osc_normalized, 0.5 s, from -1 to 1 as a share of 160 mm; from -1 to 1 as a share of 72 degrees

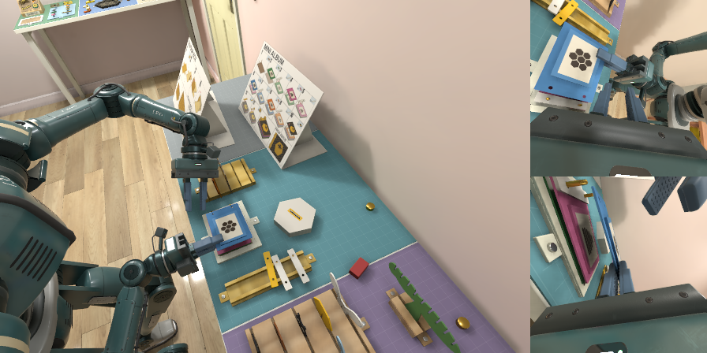R 427 -42 65, 100 -1 0, 0 12 99, 5. L 403 46 121, -34 -70 -63, -89 2 46, 26. Base. Camera 434 -433 711, 22 62 -75, 91 -40 -7

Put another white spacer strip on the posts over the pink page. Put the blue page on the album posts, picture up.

[0.003, 0.088, -0.033, 0.000, 0.000, 0.007, 0.91, 0.000, 0.000, 0.000, 0.000, 0.000, 0.000, 0.52, 0.000, 0.000, 0.000]
